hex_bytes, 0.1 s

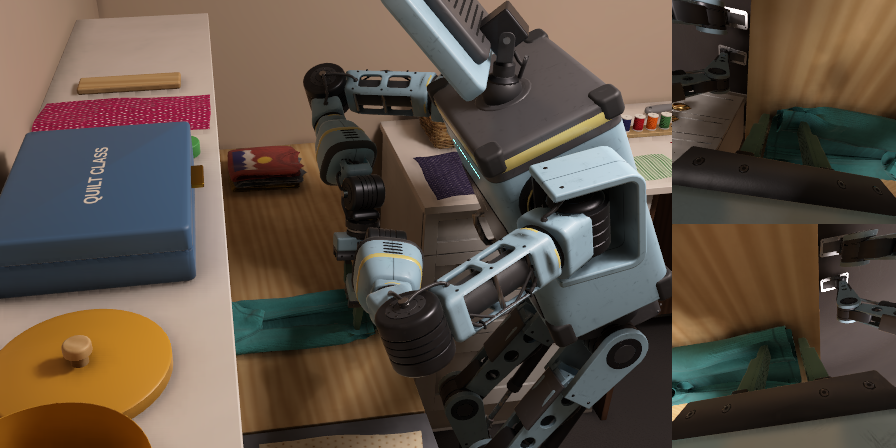R 46 962 1335, -2 97 -26, 98 7 17, 40. L 61 962 1228, -10 97 23, -98 -7 -17, 40. Base. Camera 990, 0 52 86, 100 1 0

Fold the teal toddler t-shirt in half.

80C80582D800800800A2480A7F6829800800800A28800800800
